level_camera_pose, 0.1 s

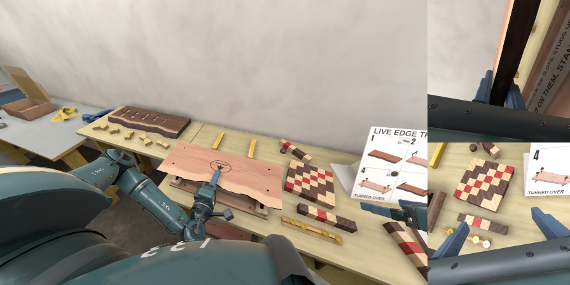R 493 403 187, -5 77 64, 100 1 7, 110. L 14 458 327, 35 1 94, -1 100 0, 22. Base. Camera 575, 0 66 75, 100 0 0
R623601297495577564600501507110 L503614332535501594499600500022 B500500500

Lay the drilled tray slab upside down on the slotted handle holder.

L504615332535499594499600502000
